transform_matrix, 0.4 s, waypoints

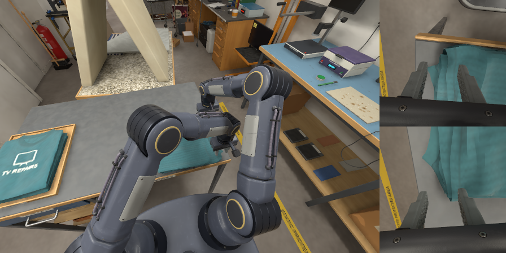R 552 -260 876, 0 -7 -100, -1 100 -7, 41. L 332 -257 875, 0 -7 -100, -1 100 -7, 41. Base. Head -15 52. Camera 46 -21 1511, 59 -16 -79, -26 -97 0
right matrix: -1.000 -0.011 0.000 0.552 -0.011 0.998 -0.068 -0.260 0.001 -0.068 -0.998 0.876; gripper: 0.041
left matrix: -1.000 -0.006 0.000 0.332 -0.006 0.998 -0.066 -0.257 0.000 -0.066 -0.998 0.875; gripper: 0.041
base: 0.000 0.000 0.000
head: -0.260 0.908

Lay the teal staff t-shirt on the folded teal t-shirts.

right matrix: -1.000 -0.011 0.000 0.552 -0.011 0.998 -0.068 -0.219 0.001 -0.068 -0.998 0.892
left matrix: -1.000 -0.007 0.000 0.333 -0.007 0.998 -0.065 -0.216 0.000 -0.065 -0.998 0.891
